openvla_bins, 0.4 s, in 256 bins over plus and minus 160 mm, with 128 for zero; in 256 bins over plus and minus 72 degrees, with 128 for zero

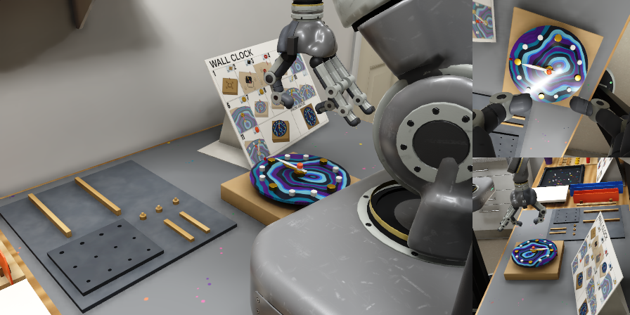R 139 -102 893, 4 90 43, 82 21 -53, 49, tips 0 -37 159, 30 122 159, 0 35 162, -30 116 165. Base. Camera 529, -1 -90 -44

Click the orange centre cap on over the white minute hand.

done
